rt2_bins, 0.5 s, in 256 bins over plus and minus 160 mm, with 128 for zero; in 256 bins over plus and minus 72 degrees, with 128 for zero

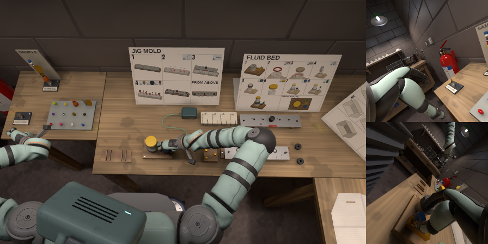R 359 -100 72, 3 23 -97, 10 97 23, 34, tips 13 16 104, 19 62 105, 5 63 105. L 389 473 186, 42 27 -87, -14 -93 -35, 72, tips 13 3 105, 19 -82 106, 5 -82 105. Base. Camera 43 -186 1187, 38 1 -93, 1 -100 0

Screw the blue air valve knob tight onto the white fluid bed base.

0 129 129 120 127 128 185 178 128 133 128 129 123 128 128 122 128 128 129 128 128 128 128 26 128 128 128 128 128 128 128 128 128 128 128 128
